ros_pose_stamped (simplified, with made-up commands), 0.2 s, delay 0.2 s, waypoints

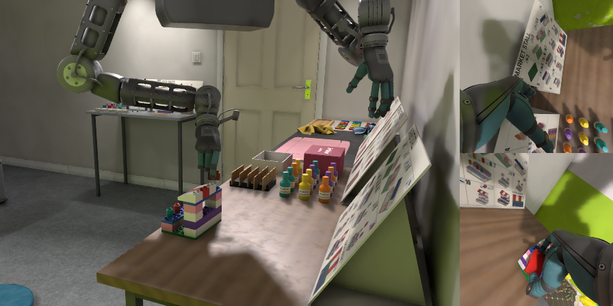R 211 -75 104, 7 -2 -100, 95 -30 7, 26, tips 16 19 109, 16 75 110, 6 45 62, -10 43 56. L 302 305 308, -46 0 -89, -89 0 46, 96, tips 15 12 123, 21 -106 124, 4 -106 125, -13 -107 122. Base. Camera 1121 -364 390, -91 34 -22, 34 94 2
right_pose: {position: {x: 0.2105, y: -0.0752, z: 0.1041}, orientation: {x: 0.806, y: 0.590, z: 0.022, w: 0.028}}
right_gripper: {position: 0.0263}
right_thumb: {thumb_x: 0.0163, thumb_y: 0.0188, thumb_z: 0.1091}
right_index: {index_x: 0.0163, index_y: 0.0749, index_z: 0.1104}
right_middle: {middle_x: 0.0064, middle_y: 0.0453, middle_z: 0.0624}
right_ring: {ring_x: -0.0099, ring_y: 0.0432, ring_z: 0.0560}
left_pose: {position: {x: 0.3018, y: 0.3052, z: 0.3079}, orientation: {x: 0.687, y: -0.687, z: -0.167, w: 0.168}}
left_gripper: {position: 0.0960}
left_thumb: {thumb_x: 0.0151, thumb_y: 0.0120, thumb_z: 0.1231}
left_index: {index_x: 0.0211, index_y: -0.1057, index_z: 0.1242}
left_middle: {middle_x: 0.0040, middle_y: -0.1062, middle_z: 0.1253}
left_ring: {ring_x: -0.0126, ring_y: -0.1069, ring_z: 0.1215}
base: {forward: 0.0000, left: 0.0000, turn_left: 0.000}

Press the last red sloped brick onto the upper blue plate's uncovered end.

right_pose: {position: {x: 0.2208, y: -0.0802, z: 0.1051}, orientation: {x: 0.720, y: 0.694, z: 0.022, w: 0.020}}
right_gripper: {position: 0.0115}
right_thumb: {thumb_x: 0.0184, thumb_y: 0.0382, thumb_z: 0.1022}
right_index: {index_x: 0.0184, index_y: 0.0593, index_z: 0.1059}
right_middle: {middle_x: 0.0064, middle_y: 0.0453, middle_z: 0.0623}
right_ring: {ring_x: -0.0099, ring_y: 0.0423, ring_z: 0.0559}
left_pose: {position: {x: 0.3018, y: 0.3051, z: 0.3074}, orientation: {x: 0.688, y: -0.688, z: -0.165, w: 0.164}}
base: {forward: -0.0004, left: 0.0003, turn_left: 0.000}
